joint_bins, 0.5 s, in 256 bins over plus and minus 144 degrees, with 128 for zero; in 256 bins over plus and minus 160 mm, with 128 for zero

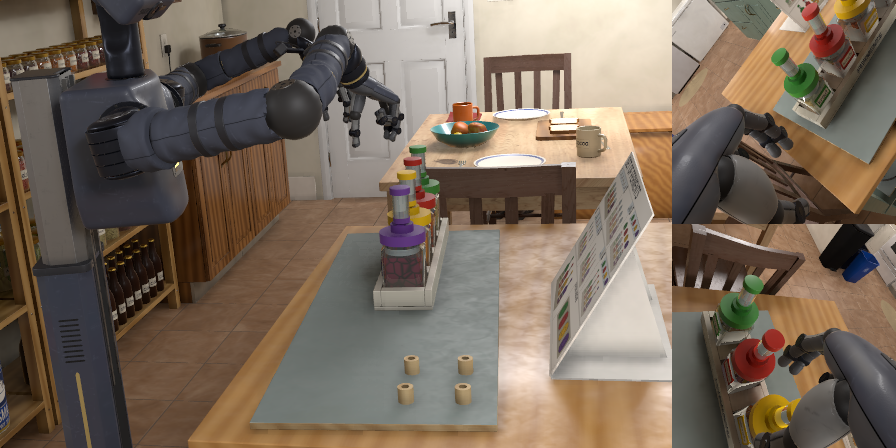R joints 100 26 -80 102 80 -73 46, 518 20 302, -6 5 -100, 83 56 -2, 70, tips 15 4 125, 24 89 125, 6 89 125, -10 40 66, -21 39 59. L joints 82 88 -63 104 109 -75 -23, 459 410 285, 0 0 -100, -77 64 0, 51, tips 15 -14 125, 24 -79 126, 6 -80 126, -10 -40 66, -21 -39 60. Torso joints 674. Base. Camera 399 -1856 669, 2 96 -28, 100 -4 -8

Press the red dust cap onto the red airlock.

128 131 128 133 128 128 130 187 128 128 128 128 128 128 128 128 128 128 128 128 128 128 128 128 128 128 128 128 128 128 135 128 128 128 128 128 128 128 128 128 128 128 128 128 128 128 128 128 128 128
